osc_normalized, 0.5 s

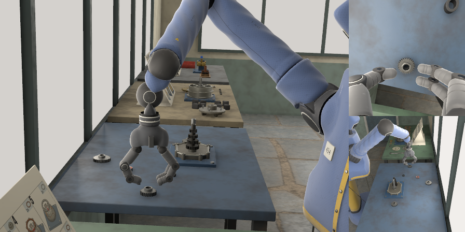R 630 -219 37, -1 1 -100, -100 4 1, 44, tips 0 -34 158, 15 33 160, -15 32 159. Base. Camera 869 1188 567, -21 -95 -22, -98 21 3

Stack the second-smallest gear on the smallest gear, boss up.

[-0.001, -0.009, -0.010, 0.000, 0.000, 0.000, 0.42, 0.000, 0.000, 0.000, 0.000, 0.000, 0.000, 0.000, 0.000, 0.000, 0.000, 0.000, 0.000]
